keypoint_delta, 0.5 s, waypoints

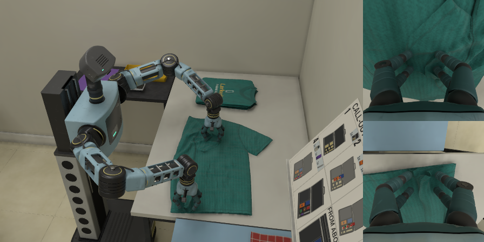R -7 1240 1041, 0 100 0, -99 0 15, 43, tips 19 -29 131, 19 29 131, -19 29 131, -19 -29 131. L 127 1242 1474, 0 100 0, -99 0 15, 42, tips 19 29 131, 19 -29 131, -19 -29 132, -19 29 131. Base. Camera 1270, -2 61 79, 100 3 0

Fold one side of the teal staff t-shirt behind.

R502509500505499500496499501t500500500i500500500m500500500r500500500 L499508499496500500505500499t500500500i500500500m500499500r500501500
